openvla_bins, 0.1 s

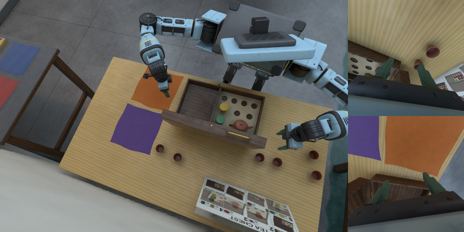R -38 -157 1233, 20 34 92, -10 -93 37, 87. L 524 124 1077, -18 32 93, -8 94 -34, 65. Base. Camera 1222, -11 -35 -93

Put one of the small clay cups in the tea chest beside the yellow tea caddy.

128 128 128 128 128 128 201 122 141 127 130 125 137 150 128 128 128
